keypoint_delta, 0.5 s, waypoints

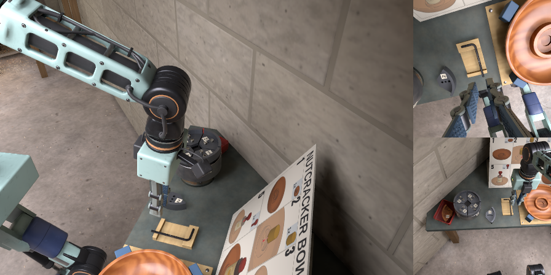R -106 546 467, -16 98 8, -28 3 -96, 18. Base. Camera 674, -1 62 78, 100 1 0

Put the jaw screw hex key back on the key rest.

R447461508596494525576502443 B500500500
